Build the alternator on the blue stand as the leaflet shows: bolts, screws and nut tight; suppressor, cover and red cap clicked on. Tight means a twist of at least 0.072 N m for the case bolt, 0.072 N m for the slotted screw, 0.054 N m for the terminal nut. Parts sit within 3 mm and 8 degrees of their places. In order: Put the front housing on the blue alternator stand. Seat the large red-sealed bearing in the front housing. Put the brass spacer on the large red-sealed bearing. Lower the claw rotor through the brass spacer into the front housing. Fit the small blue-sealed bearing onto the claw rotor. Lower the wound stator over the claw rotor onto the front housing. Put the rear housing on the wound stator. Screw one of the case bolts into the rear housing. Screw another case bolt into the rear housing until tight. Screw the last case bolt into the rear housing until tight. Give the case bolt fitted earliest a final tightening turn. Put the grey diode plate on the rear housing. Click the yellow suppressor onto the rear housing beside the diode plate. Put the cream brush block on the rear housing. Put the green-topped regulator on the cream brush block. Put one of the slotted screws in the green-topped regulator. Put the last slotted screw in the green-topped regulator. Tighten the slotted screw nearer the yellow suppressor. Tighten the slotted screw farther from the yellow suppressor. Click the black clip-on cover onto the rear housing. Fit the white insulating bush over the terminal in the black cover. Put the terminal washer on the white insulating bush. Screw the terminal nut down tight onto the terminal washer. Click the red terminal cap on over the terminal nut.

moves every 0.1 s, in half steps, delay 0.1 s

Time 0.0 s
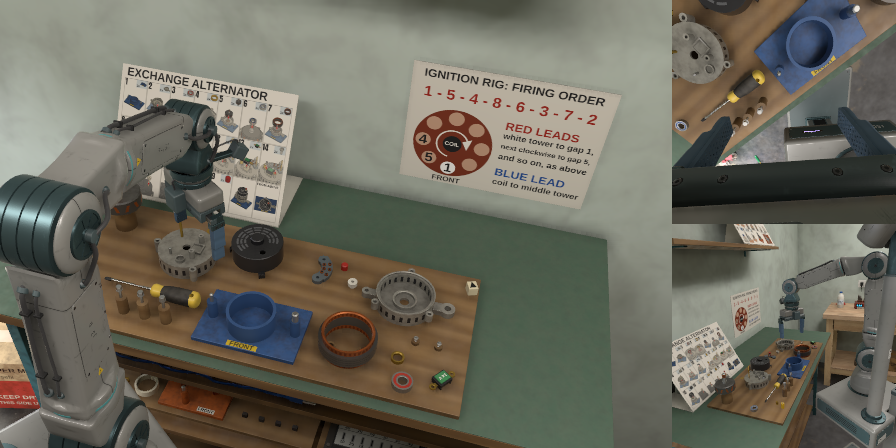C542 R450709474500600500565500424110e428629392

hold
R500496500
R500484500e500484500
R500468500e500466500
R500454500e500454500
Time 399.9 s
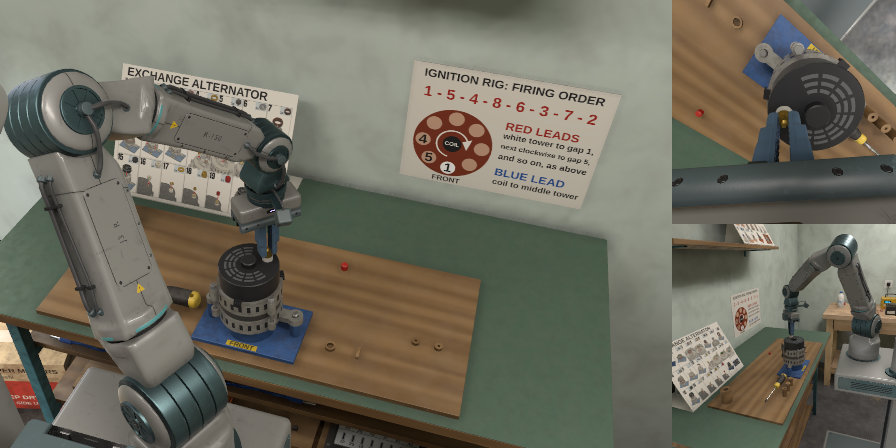C542 R479720477499600500408499462009e424616424

R500498500501612498500
R500498500500612498500
R500498500500612500500
R500498500500610500500
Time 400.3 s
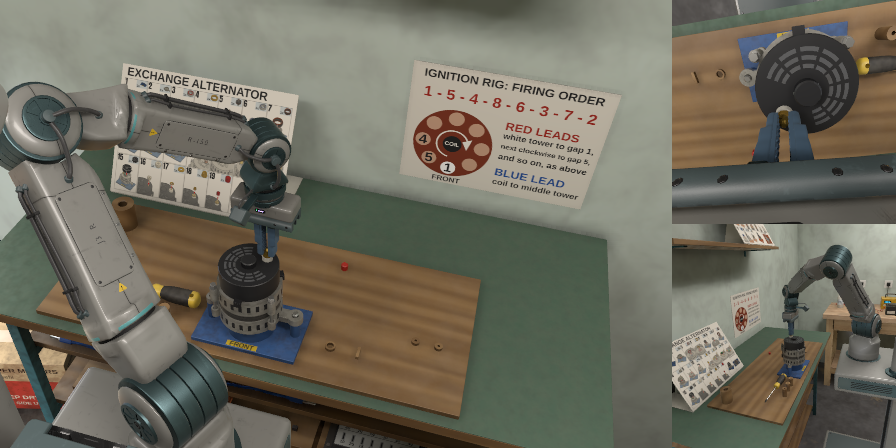C542 R479720477500600500409500541009e412626431

R500498500500576500500
R500498500500534498500
hold
hold
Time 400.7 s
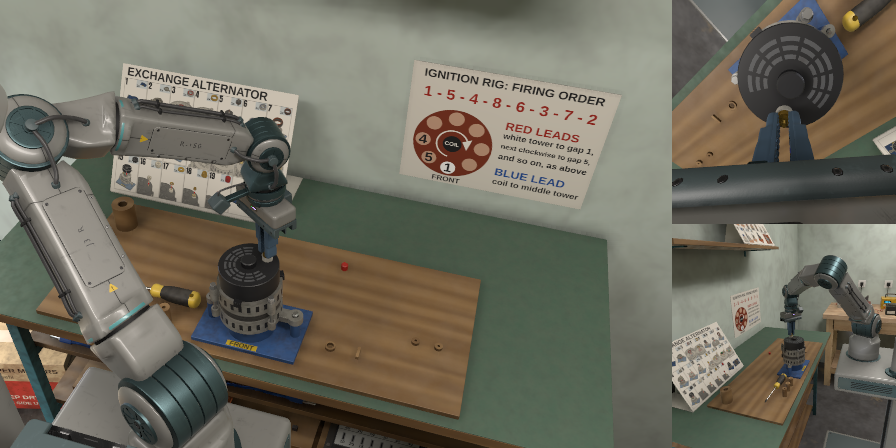C542 R479720477500600500435500576009e406634436

R500498500500498500510
hold
R502498500500496500500
R502500500500464500500
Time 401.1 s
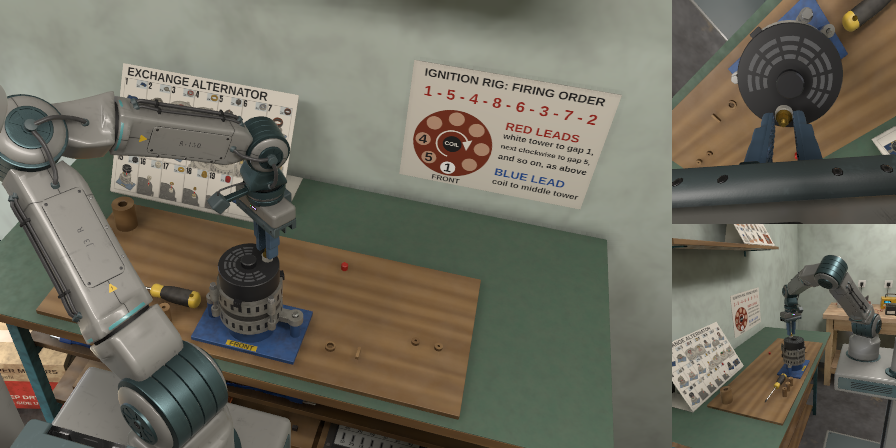C542 R479719477500600500435500576019e406634436

R502500500500422500500
R500500498500396500500
R500500498500388500500
R500500500500386500500
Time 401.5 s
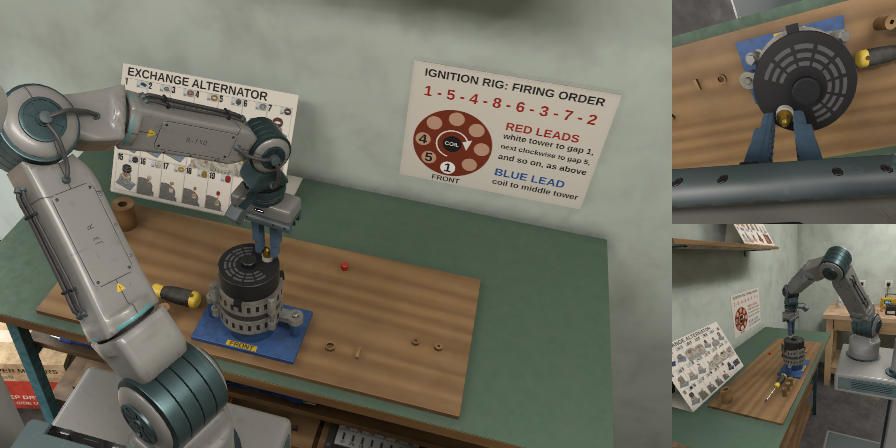C542 R479720476500600501405500530019e411627432

R500500502498388500500
R502500500498388500500e554462470
R500500500500388500500
R500498500500388500500
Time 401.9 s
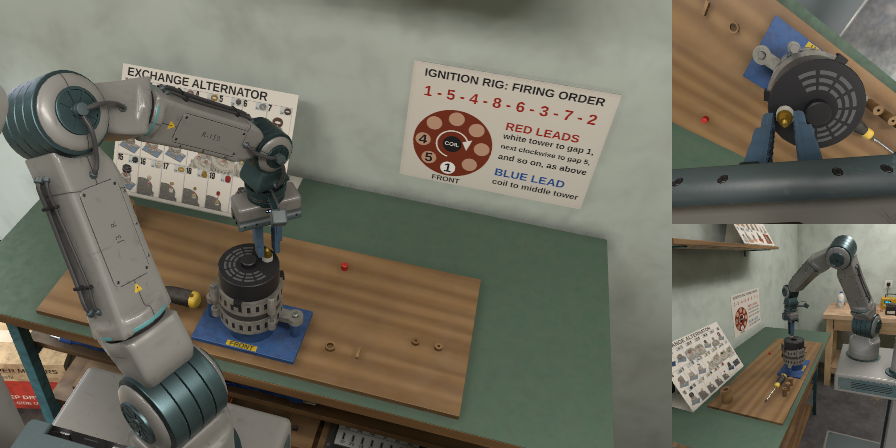C542 R479720477500600500413500451019e423617425

R500498500500388500500
R500500500500388500500
R500500500500388500500
R500500500500388500500e539484484
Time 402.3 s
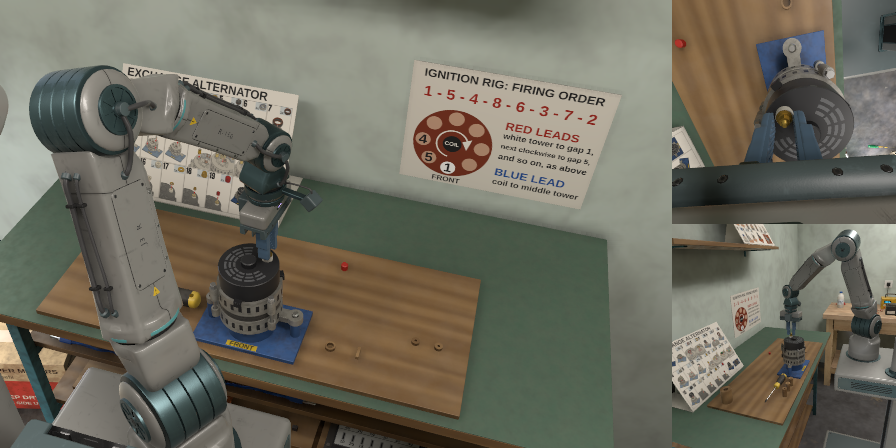C542 R479720477500600501474501403019e435611419

R500500500498388500500
R500500500498388500500
R500500500500386500500
R500500500500386500500
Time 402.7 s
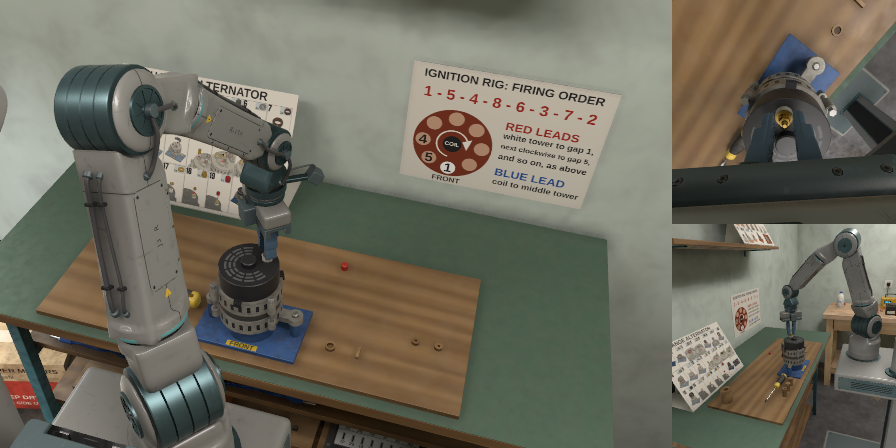C542 R479719477500600500552500414019e443608417

R500500500500388500500
R500500500500388500500e515498494
R500500500500388500500
R500500498500388500500
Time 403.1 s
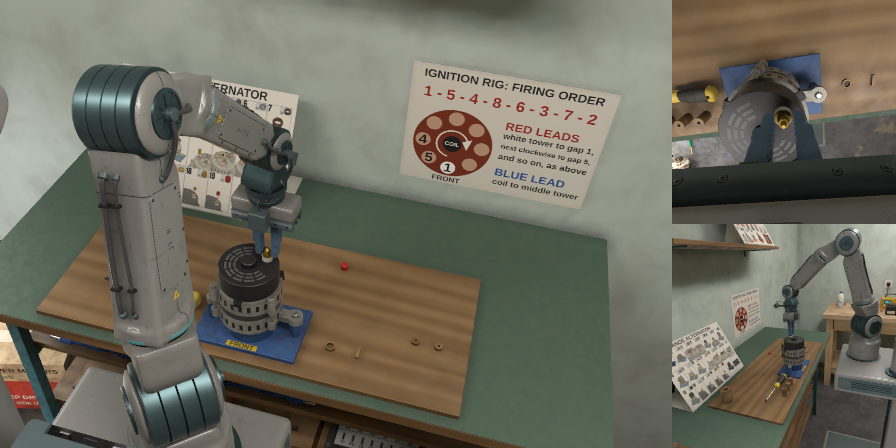C542 R479720477500600500598500479019e448607415

R500500500500388500500
R502500500500388500500
R500500500500388500500
R500500500500388500500
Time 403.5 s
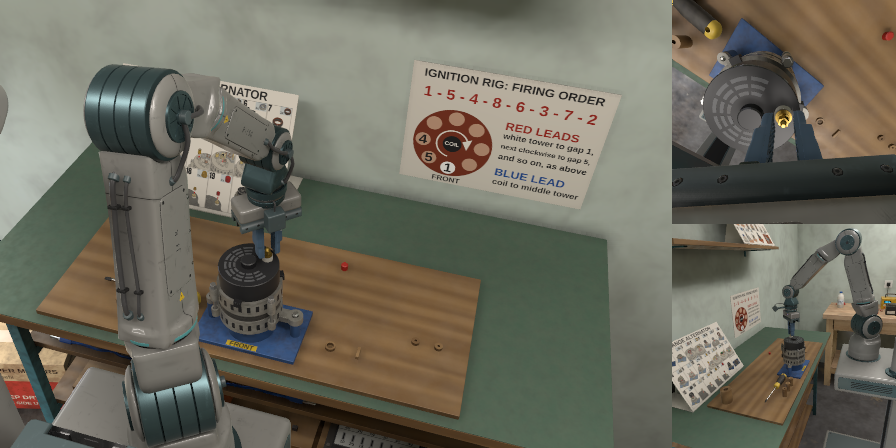C542 R479720477500600500583500555019e452606413

R500500500500390498500
R500500500500422498500
R500500500500466500500
hold
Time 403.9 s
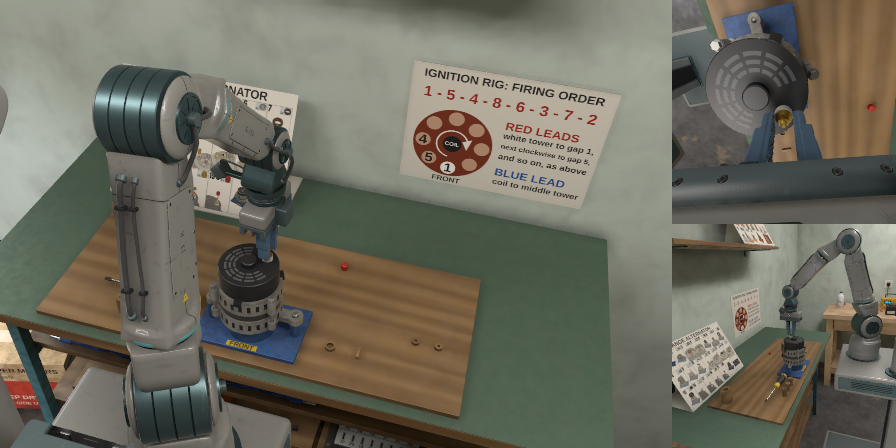C542 R479720477500600500534500594019e454606413

R500500500500500500481
hold
hold
hold
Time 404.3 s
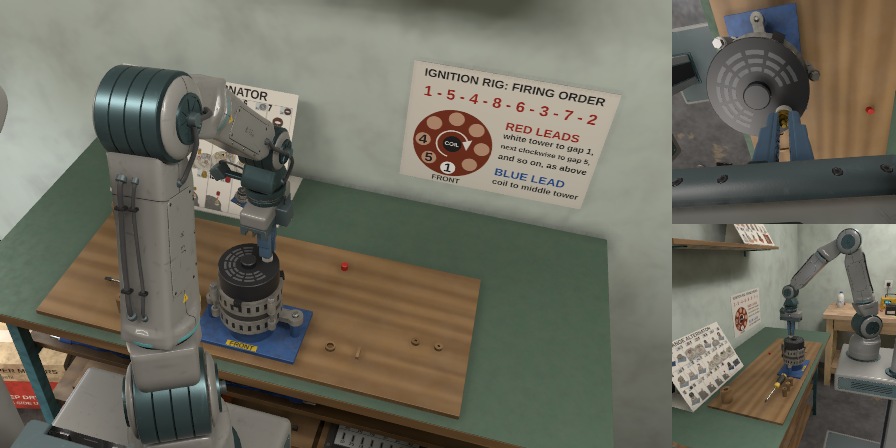C542 R479720476500600500533500594009e454606413

R500500500500504500500
R500500500500536500500
R500500500500578500500e487502505
R500500500500606500500
R500500500500612500500
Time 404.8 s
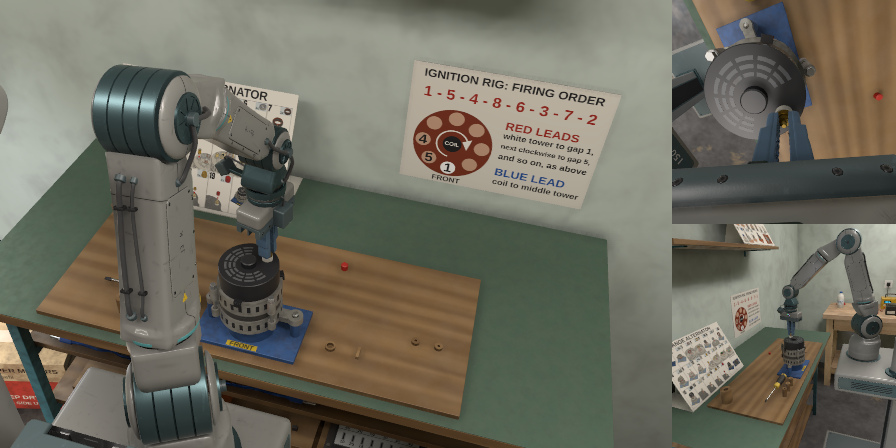C542 R479720476500600500556500583009e453606413

R500500500500612500500
R500500500500612500500
R500500502500614500500e481502507
R500498502502614500500
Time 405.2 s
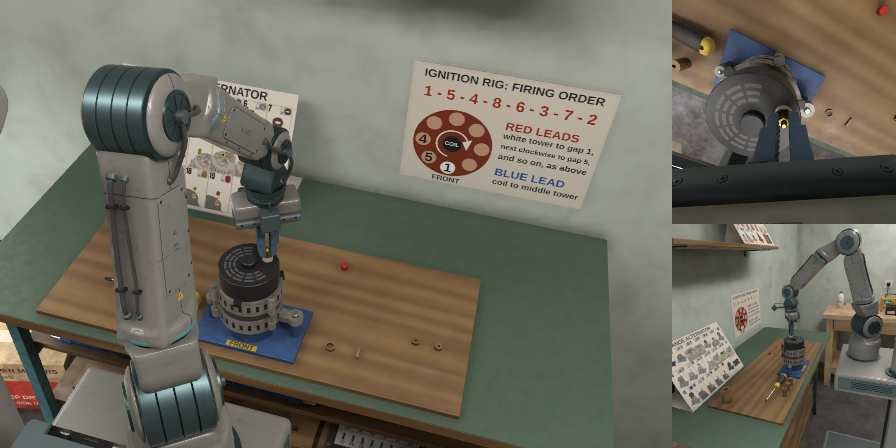C542 R479720476500600500599500517009e451606414

R500498502502612500500
R500498502502612500500e477504508
R500498502502612500500
R500498502502612500500
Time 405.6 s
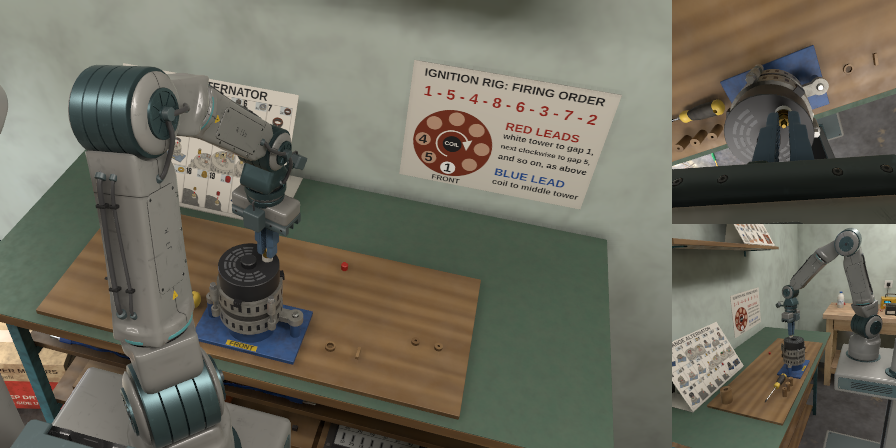C542 R479720476500600500580500441009e447607415

R502498501502612500500
R502498501500614500500e464510513
R502498500500614500500
R502498500502612500500
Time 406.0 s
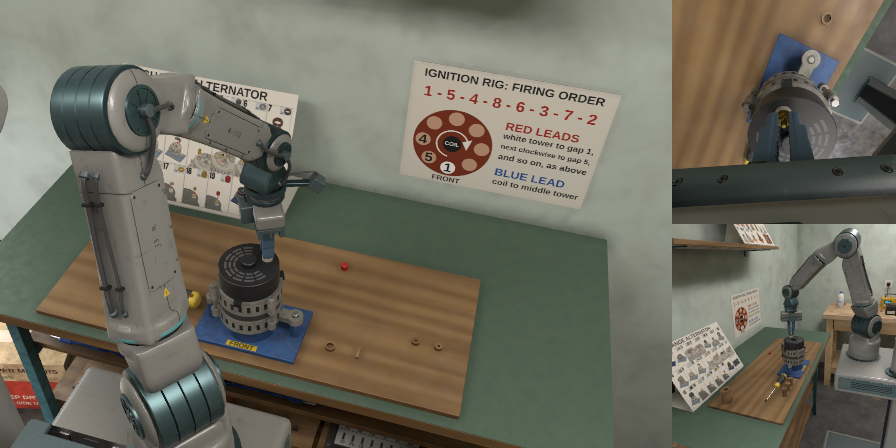C542 R479720476500600500513500401009e441609418

R502498500502612500500e449518521
R502498500500612500500
R502498500500612498500
R502498500500612498500
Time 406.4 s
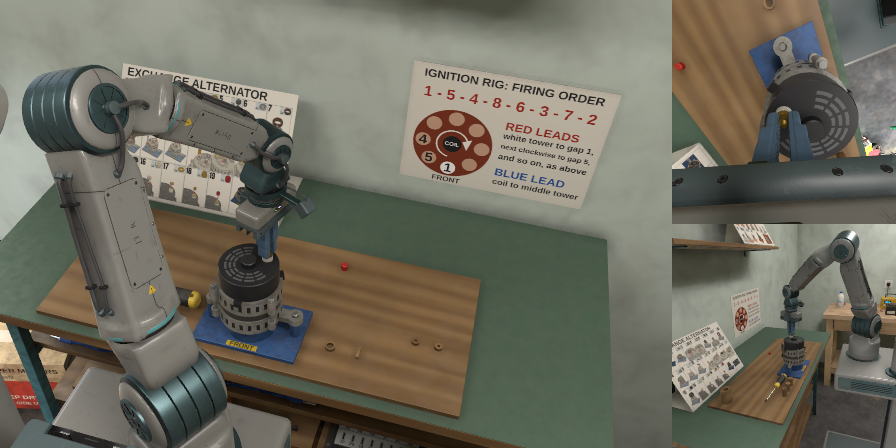C542 R479720477499600500438500422009e431613422

R502498500500612498500
R502498500500614500500
R502498500502612500500
R500498500501612498500
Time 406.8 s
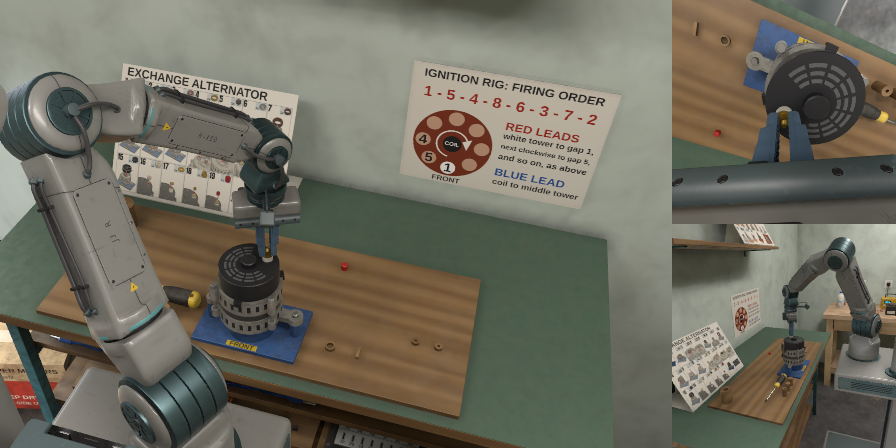C542 R479720477499600500400499491009e419620428

R500496500500612498500
R500496500500610500500
R500496500500576500500
R500496500500534500500
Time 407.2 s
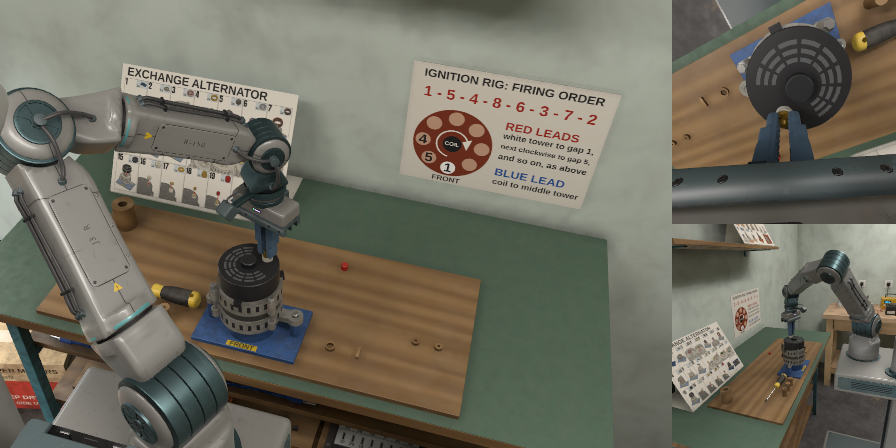C542 R479720477500600500424500565009e408631435

hold
hold
R500496500500498500510
hold
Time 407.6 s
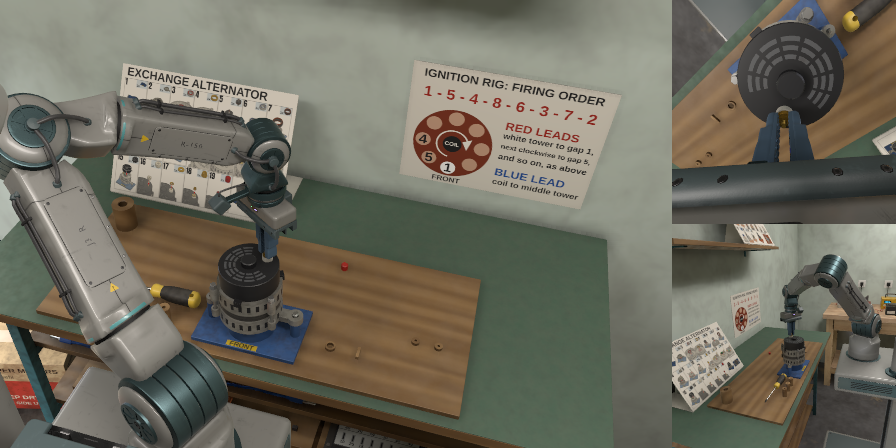C542 R479720477500600500435500576009e406633436

hold
hold
R502502500500498500500
R502502500500464500500
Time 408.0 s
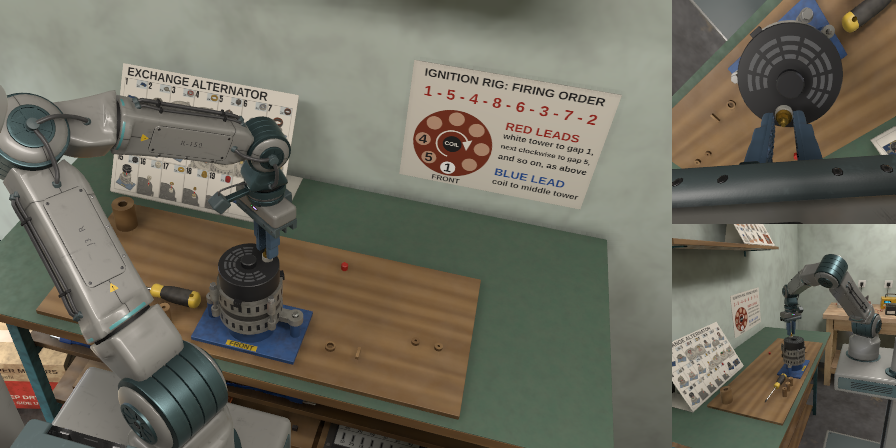C542 R479720477500600500434500575019e406633436

R500500500500422500500
R500498498500394500500
R500500498500388500500
R500500500500388500500
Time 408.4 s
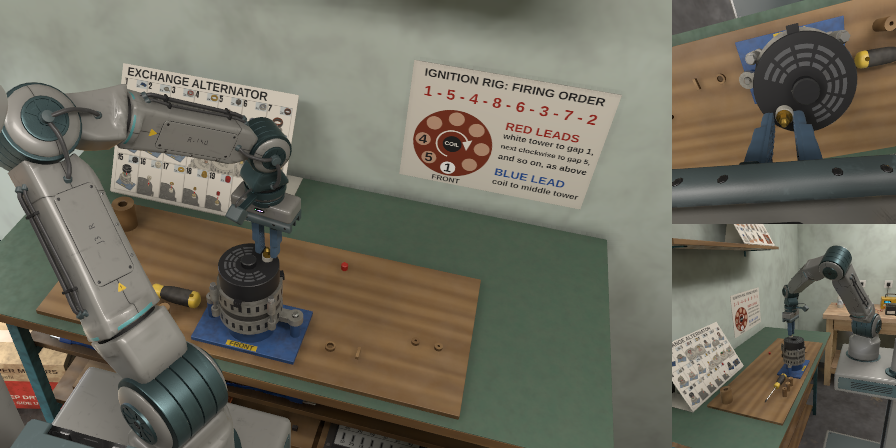C542 R479720477500600501404500529019e412626432

R500500500500388498500
R500498500500386498500
R500500500500388500500
R502500501498388500500
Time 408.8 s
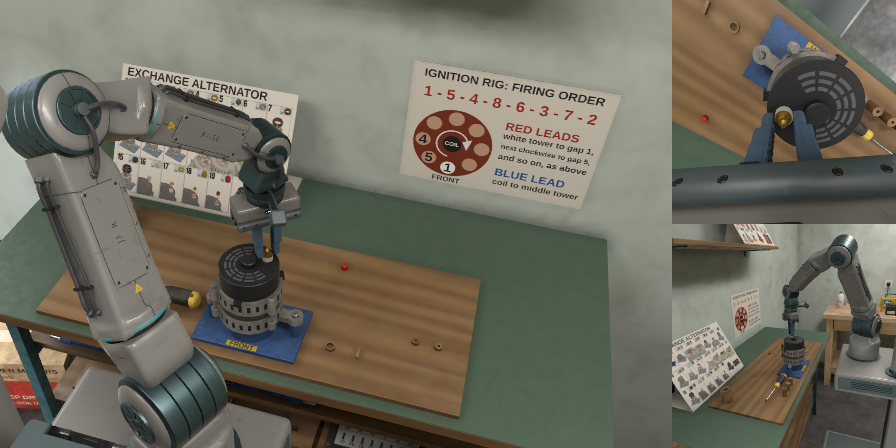C542 R479720477500600501413501450019e423616424

R502500500498388500500e552476477
R500500500500388500500
R498500500500388500500
R500500500500388500500
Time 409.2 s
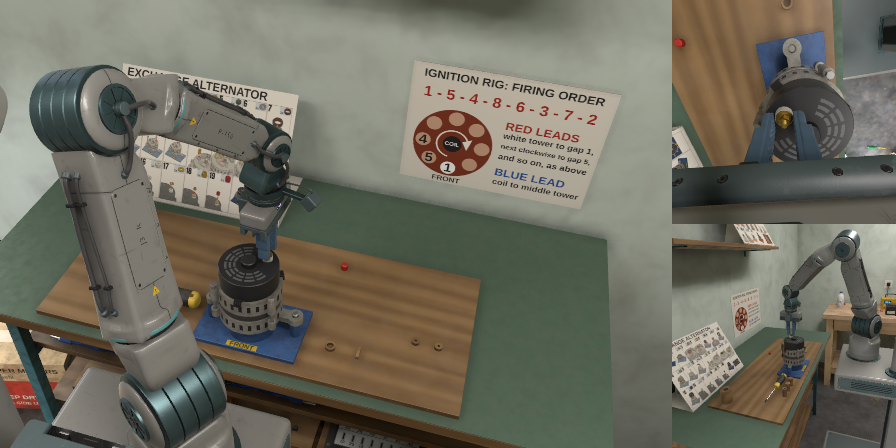C542 R479720477500600501475501403019e435611420

R500500500498388500500
R500500500498388500500e530492489
R500498500500388500500
R500500500500386500500
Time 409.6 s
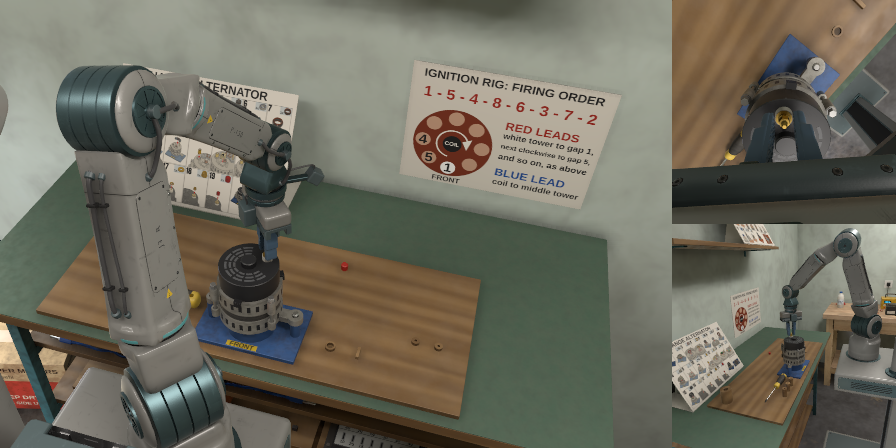C542 R479720477500600500552500415019e444608416

R501500498500388500500
R500500500500388500500
R500500500500388500500e514496497
R500500500498386500500
